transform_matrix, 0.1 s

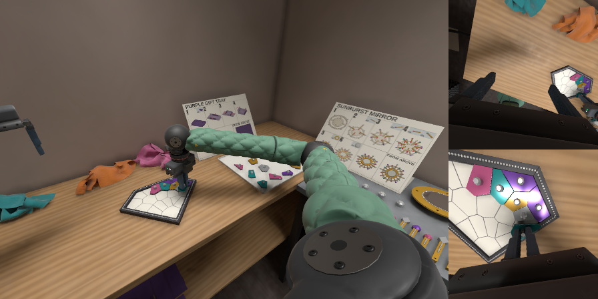R 650 -408 51, 0 0 -100, 16 -99 0, 11. L 788 -10 295, 0 0 -100, 0 -100 0, 110. Base. Camera 124 -71 551, 59 -64 -49, -74 -68 0
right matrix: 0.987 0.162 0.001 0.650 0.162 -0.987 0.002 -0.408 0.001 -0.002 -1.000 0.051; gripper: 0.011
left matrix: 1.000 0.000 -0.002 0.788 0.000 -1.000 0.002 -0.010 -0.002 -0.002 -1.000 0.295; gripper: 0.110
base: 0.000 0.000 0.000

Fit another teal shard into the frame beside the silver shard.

right matrix: 0.987 0.162 0.000 0.649 0.162 -0.987 0.002 -0.405 0.001 -0.002 -1.000 0.043; gripper: 0.000
left matrix: 1.000 0.000 -0.003 0.788 0.000 -1.000 0.003 -0.009 -0.003 -0.003 -1.000 0.295
